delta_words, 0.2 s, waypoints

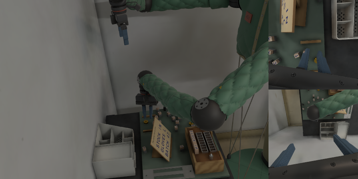R -107 434 1214, 0 100 0, 22 0 -98, 110. L -41 865 1166, -6 98 -21, -96 0 27, 22. Camera 961, -7 51 86, 99 13 0

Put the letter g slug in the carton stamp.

R right 0 L right 7 up 3 away 2 cw 20
